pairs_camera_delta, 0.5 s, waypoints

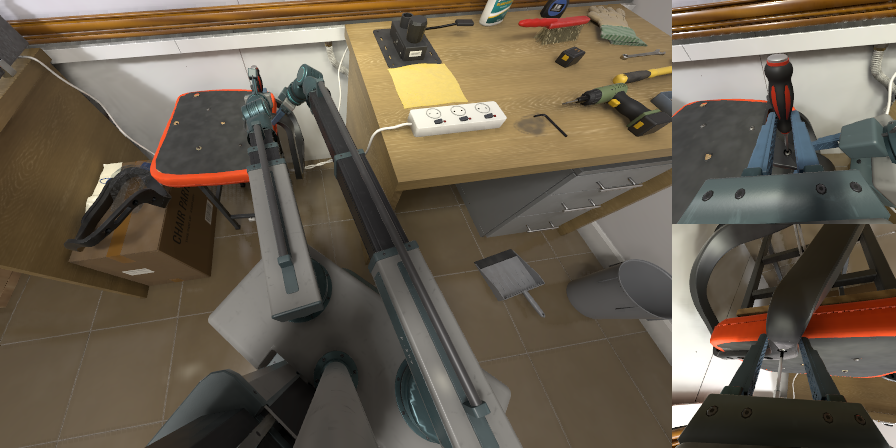R -234 -422 908, -63 15 76, -27 87 -40, 47. L -269 -473 824, -19 -67 72, 98 -18 9, 20. Camera 1211, 0 -45 -89

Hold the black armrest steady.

R: position x=+1 y=-1 z=+1 rotation rx=+0.1 ry=+0.2 rz=+1.0 grip=-9 | L: position x=+0 y=+1 z=+3 rotation rx=-0.5 ry=+1.6 rz=+2.9 grip=-20
